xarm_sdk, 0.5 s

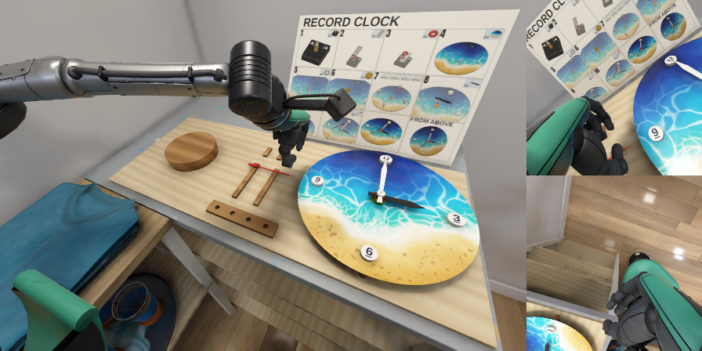R 338 -346 117, 40 82 -40, -16 -36 -92, 14, tips 15 32 125, 21 62 126, 4 62 126, -12 61 122, -28 64 109. L 516 126 82, 1 -1 -100, -100 8 -1, 12, tips 18 -28 107, 17 -66 108, 7 -43 74, -10 -40 66, -21 -39 59. Base. Head 23 32. Camera 190 35 371, 62 33 -71, 38 -92 -10
right.set_servo_cartesian([338.0, -346.3, 117.3, -113.6, -0.7, -25.9])
right.set_gripper_position(128)
right.move_thumb(14.7, 32.1, 124.7)
right.move_index(21.0, 61.6, 125.6)
right.move_middle(3.7, 61.6, 125.7)
right.move_ring(-12.3, 61.5, 121.7)
right.move_little(-27.8, 63.8, 108.7)
left.set_servo_cartesian([515.5, 126.3, 81.7, -179.7, -0.4, -94.5])
left.set_gripper_position(102)
left.move_thumb(17.8, -28.1, 106.7)
left.move_index(17.5, -65.8, 107.8)
left.move_middle(6.5, -43.4, 73.8)
left.move_ring(-9.8, -40.4, 66.2)
left.move_little(-21.2, -39.2, 59.5)
base.move(0.0, 0.0, 0.0)
head.move(22.8, 32.0)

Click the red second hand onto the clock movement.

right.set_servo_cartesian([338.2, -346.2, 116.7, -113.6, -0.6, -25.9])
right.set_gripper_position(129)
right.move_thumb(14.7, 32.3, 124.7)
right.move_index(21.1, 62.3, 125.5)
right.move_ring(-12.3, 61.4, 121.7)
right.move_little(-27.7, 64.2, 108.8)
left.set_servo_cartesian([526.6, 223.6, 64.2, -179.9, -0.1, -94.6])
left.set_gripper_position(101)
left.move_thumb(17.7, -27.6, 106.0)
left.move_index(17.4, -65.7, 107.9)
left.move_middle(6.5, -43.4, 74.0)
left.move_ring(-9.8, -40.4, 65.9)
left.move_little(-21.0, -39.3, 59.2)
base.move(0.1, 0.0, 0.0)
